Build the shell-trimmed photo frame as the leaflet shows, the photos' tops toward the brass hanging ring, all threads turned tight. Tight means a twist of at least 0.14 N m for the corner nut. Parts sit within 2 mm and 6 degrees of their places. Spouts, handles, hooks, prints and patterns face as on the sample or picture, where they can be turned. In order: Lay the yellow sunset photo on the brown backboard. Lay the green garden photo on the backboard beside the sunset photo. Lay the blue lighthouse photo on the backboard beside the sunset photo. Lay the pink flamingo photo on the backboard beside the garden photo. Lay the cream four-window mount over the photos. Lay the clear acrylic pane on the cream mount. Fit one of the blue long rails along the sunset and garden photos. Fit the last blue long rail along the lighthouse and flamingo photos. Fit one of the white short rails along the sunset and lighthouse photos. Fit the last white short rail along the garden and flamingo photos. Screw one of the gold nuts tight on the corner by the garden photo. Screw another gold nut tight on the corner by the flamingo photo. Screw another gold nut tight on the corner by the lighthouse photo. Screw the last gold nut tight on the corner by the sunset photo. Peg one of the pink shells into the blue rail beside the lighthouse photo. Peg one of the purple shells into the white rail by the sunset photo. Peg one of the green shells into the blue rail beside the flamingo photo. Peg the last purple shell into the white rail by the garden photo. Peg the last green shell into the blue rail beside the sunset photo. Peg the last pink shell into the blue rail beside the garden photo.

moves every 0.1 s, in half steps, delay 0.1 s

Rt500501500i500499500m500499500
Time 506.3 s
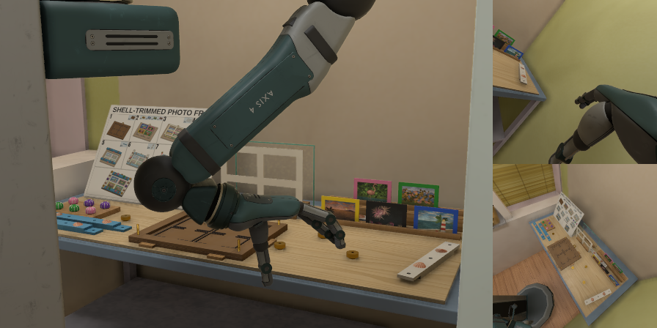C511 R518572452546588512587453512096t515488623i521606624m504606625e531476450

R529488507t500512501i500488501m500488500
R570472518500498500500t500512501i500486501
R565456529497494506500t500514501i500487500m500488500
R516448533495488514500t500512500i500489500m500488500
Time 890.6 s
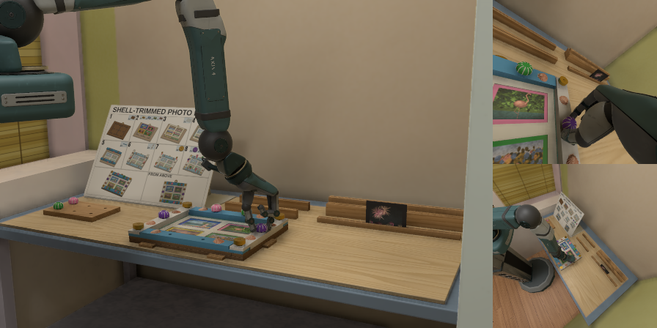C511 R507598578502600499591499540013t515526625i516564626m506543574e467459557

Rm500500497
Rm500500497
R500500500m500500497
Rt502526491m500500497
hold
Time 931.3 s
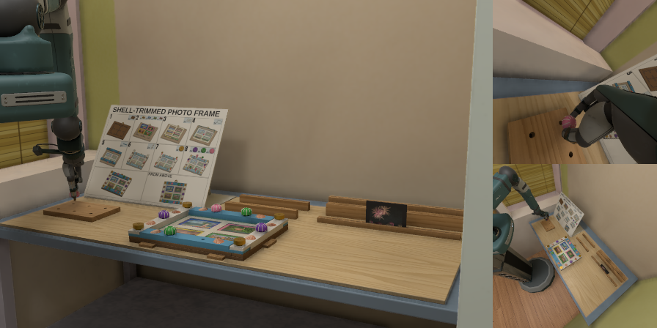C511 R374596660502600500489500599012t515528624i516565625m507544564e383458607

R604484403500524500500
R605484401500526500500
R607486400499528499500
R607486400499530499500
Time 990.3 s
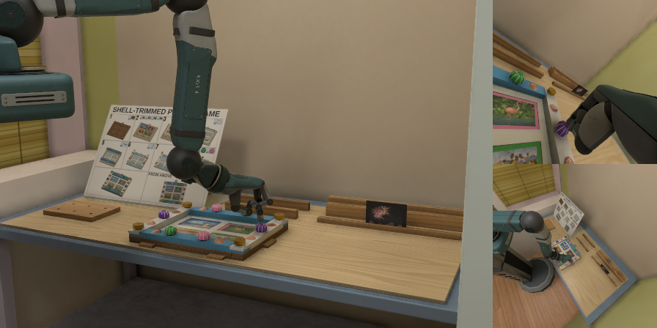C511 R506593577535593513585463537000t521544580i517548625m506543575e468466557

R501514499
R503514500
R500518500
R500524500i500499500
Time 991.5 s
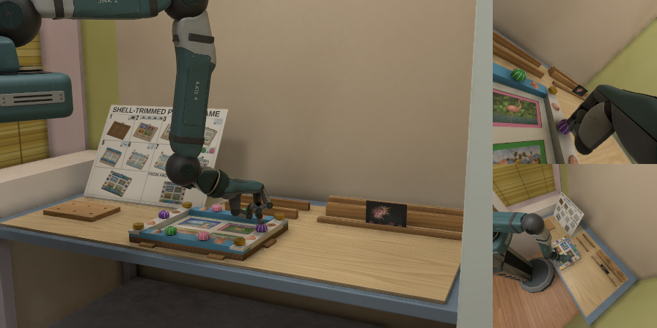C511 R506595577537592514584460537000t521544580i517548625m506543575e469470558

R497530494
hold
R498530496
hold
hold
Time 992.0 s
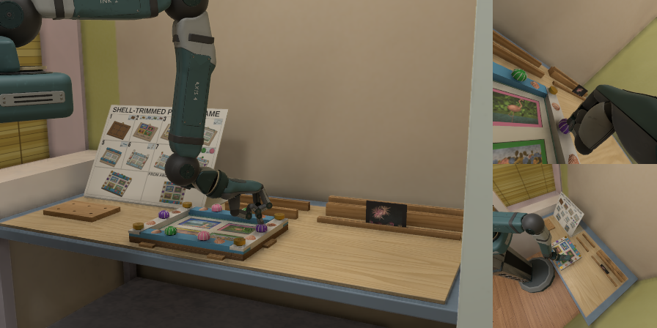C511 R505595577537592514584460537000t521544580i517549625m506543575e469470558

R500520497
R500512497i500499500
R500502497
R500494497i500498499
R500490497i500496498
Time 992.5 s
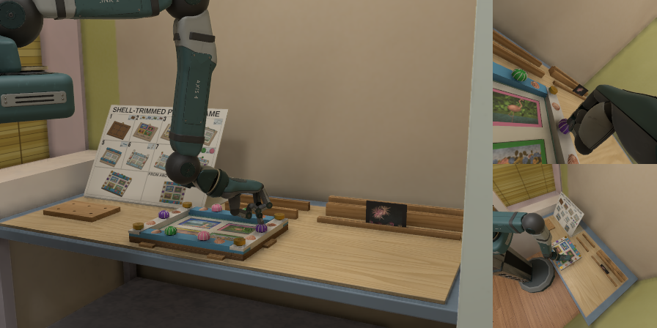C511 R505595577536592514585462537000t521544581i517550625m506543575e468469558

R501488499
R501492499i500498500
hold
hold
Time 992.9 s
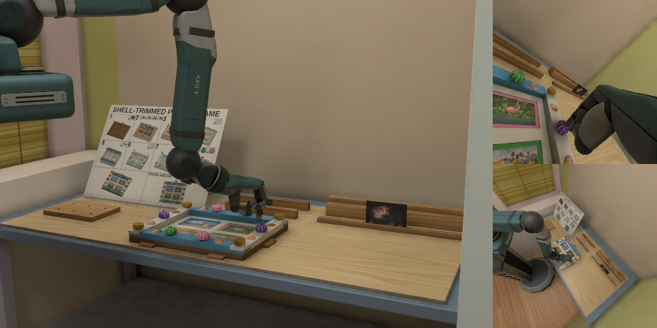C511 R505593576535593513585463537000t521544581i518546624m506543575e468466557

R501506499500500500500i500502501
R504512498
R504516498
R503514497
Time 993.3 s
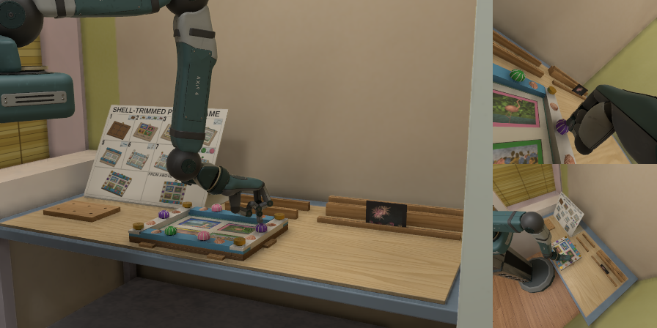C511 R506594576535593513585463537000t521544581i518548625m506543575e469468557

R500516497
R501522499
R501526499i499500500
R501530499
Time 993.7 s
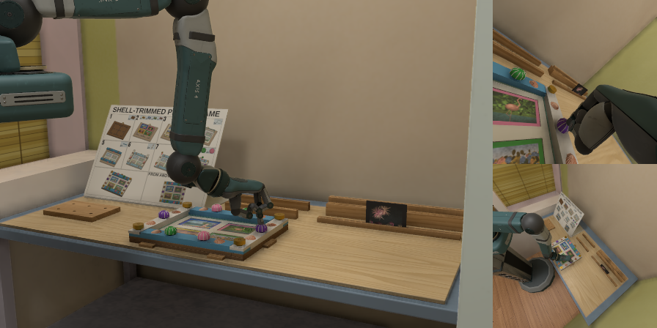C511 R506595576536592513585461537000t521544581i518548624m506543575e469469557

R501532499
hold
hold
R504522498
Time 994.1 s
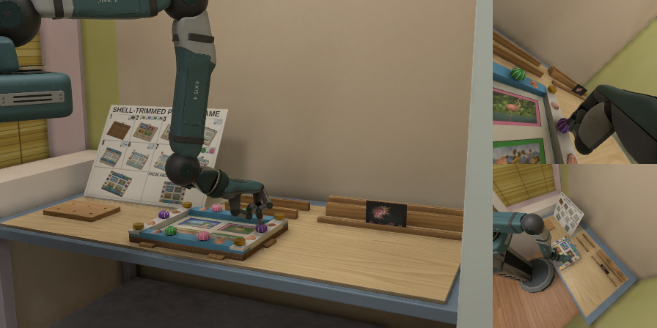C511 R506595576537592514584460536000t521544581i517548625m506543575e469470557

R504512498
R504502498
R501494499
R501482499
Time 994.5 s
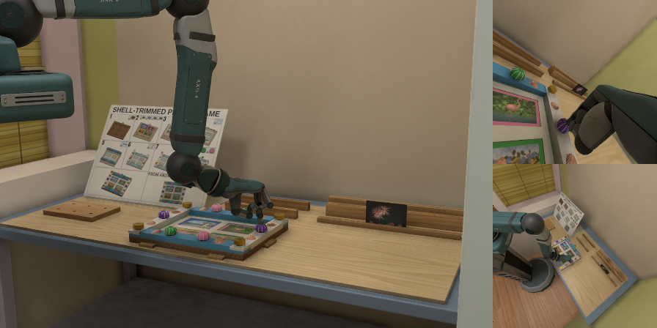C511 R506595576536592513585462537000t521544581i517548625m506543575e469469557

R501474499500500500500
R501482499
R500494500
R500500500
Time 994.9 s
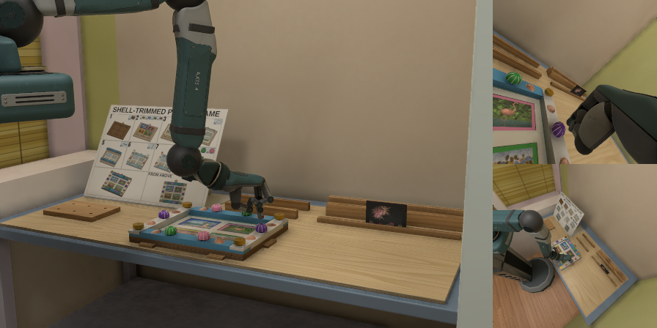C511 R506591576535593513585462537000t521544581i517548625m506543575e468465557

hold
R499496499
R493478496499500504500
R487456494498500509500
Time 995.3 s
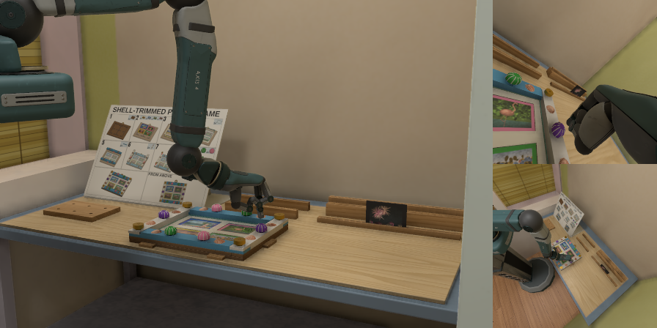C511 R506590576535593513585462537000t521544581i517548625m506543575e468464557

R480432490496500510500
R475420489495500512500
R477426490495500512500
R483444492496500510500
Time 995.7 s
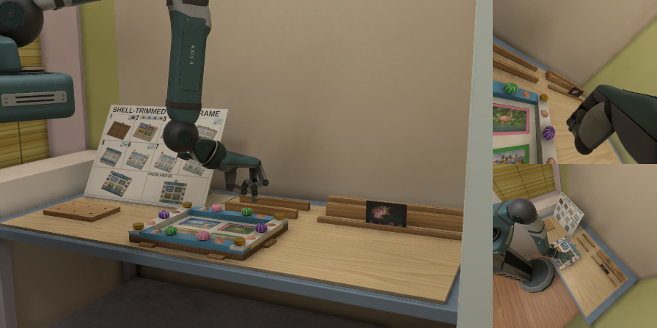C511 R502578574529595510587469538000t521544581i517548625m506543575e464449555

R490470496
hold
R500500500499500501500
hold
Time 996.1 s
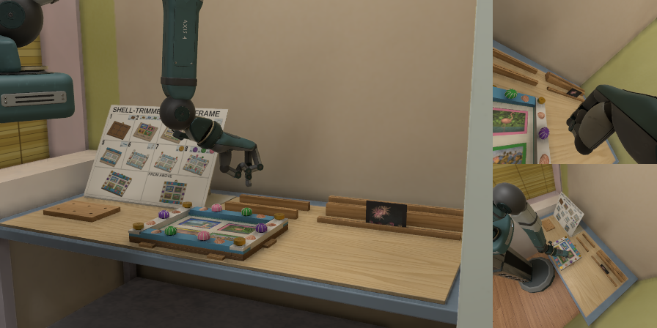C511 R499571573525596509589473538000t521544581i517548625m506543575e460439553

hold
hold
Rt499501508i499509503m500500504
Rt498492529i499528505m499502520
Rt495468542i501544503m498523542
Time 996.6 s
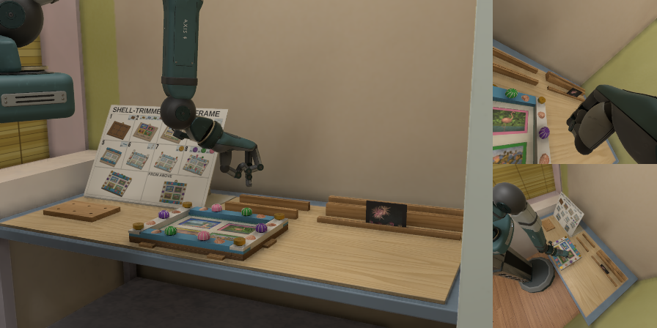C511 R499571573525597508589474538000t521544582i517550625m506543576e460439553

Rt495449532i503542499m499555543
Rt497455514i504531496m499552527
Rt499473500i504518496m500532507
Rt499489498m500517500
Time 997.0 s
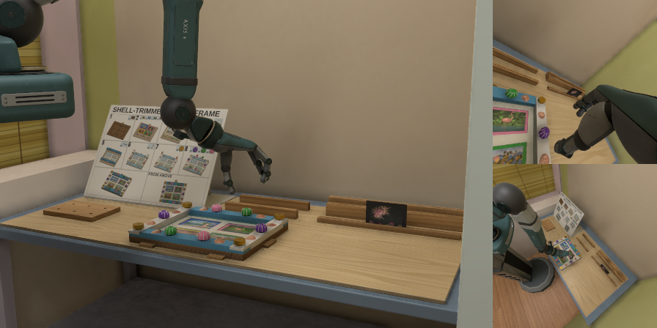C511 R499571573525597508589474538087t516494625i520600626m504594626e460439553

Ri501504499
hold
Rt500499500
hold
